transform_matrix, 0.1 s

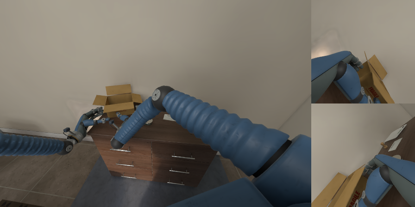R 850 22 87, 97 23 -12, 23 -97 2, 141, tips 27 -9 198, 37 158 199, 7 158 200, -22 159 194. L 854 220 87, 44 -90 -3, -90 -44 0, 141, tips 26 9 198, 37 -158 199, 7 -158 199, -22 -159 194. Camera 107 -19 633, 80 -22 -55, -26 -97 0
right matrix: 0.108 0.232 0.967 0.850 0.045 -0.972 0.229 0.022 0.993 0.019 -0.116 0.087; gripper: 0.141; thumb: 0.027 -0.009 0.198; index: 0.037 0.158 0.199; middle: 0.007 0.158 0.200; ring: -0.022 0.159 0.194
left matrix: 0.007 -0.899 0.437 0.854 -0.026 -0.437 -0.899 0.220 1.000 -0.004 -0.026 0.087; gripper: 0.141; thumb: 0.026 0.009 0.198; index: 0.037 -0.158 0.199; middle: 0.007 -0.158 0.199; ring: -0.022 -0.159 0.194

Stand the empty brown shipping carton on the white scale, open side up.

right matrix: 0.084 0.424 0.902 0.903 0.033 -0.906 0.422 0.018 0.996 -0.005 -0.090 0.074
left matrix: 0.006 -0.894 0.447 0.895 -0.034 -0.447 -0.894 0.204 0.999 -0.010 -0.034 0.085; gripper: 0.140; thumb: 0.027 0.008 0.198
